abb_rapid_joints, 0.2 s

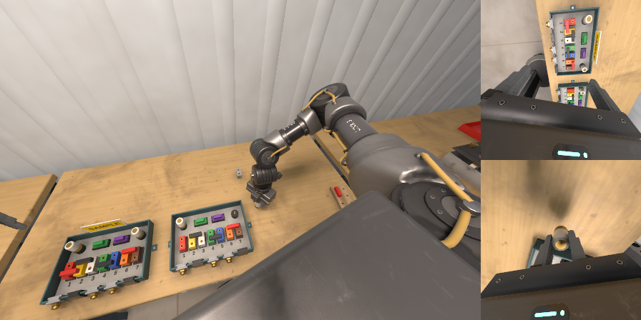R joints 83 39 -123 118 -58 -23 -125, 385 -273 86, 1 0 -100, -94 -35 -1, 29. L joints 132 52 -128 124 -74 19 -147, 430 370 373, 0 0 -100, 84 -54 0, 110. Torso joints 913. Base. Head -28 49. Camera 119 -38 756, 58 -31 -75, -48 -88 0
T_ROB_R: MoveAbsJ [82.6,38.6,-123.2,118.2,-57.7,-22.5,-125.4], vmax, fine, tool0;
T_ROB_R: g_MoveTo 28.6;
T_ROB_L: MoveAbsJ [132.2,52.0,-127.7,123.6,-74.2,19.0,-146.9], vmax, fine, tool0;
T_ROB_L: g_MoveTo 110.0;
Set_torso [913.3];
Set_base [0.0,0.0,0.0];
Set_head [-28.5,48.8];

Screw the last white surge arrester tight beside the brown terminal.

T_ROB_R: MoveAbsJ [85.9,31.7,-122.5,118.8,-60.5,-19.2,-123.7], vmax, fine, tool0;
T_ROB_R: g_MoveTo 0.0;
T_ROB_L: MoveAbsJ [132.1,52.1,-127.9,123.2,-74.2,18.9,-147.3], vmax, fine, tool0;
